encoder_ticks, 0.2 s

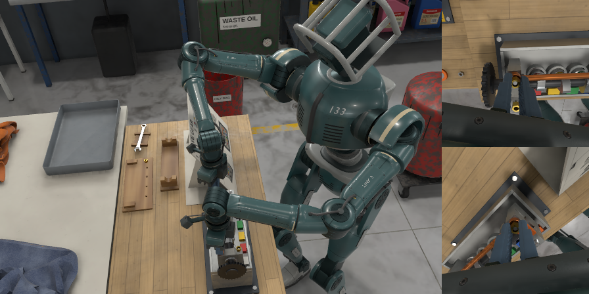R joints 113 33 -121 107 -75 68 132, 433 -137 187, -1 0 -100, -91 -40 1, 12. L joints 80 11 -74 63 -105 97 1, 559 48 186, -1 -2 -100, -76 -65 2, 12. Torso joints 433. Base. Camera 968 645 1257, -43 -59 -68, -78 63 -5
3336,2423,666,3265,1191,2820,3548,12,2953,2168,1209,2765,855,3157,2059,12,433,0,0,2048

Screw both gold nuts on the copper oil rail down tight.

3350,2415,647,3263,1202,2809,3828,0,2963,2175,1190,2767,874,3143,1752,0,433,0,0,2048
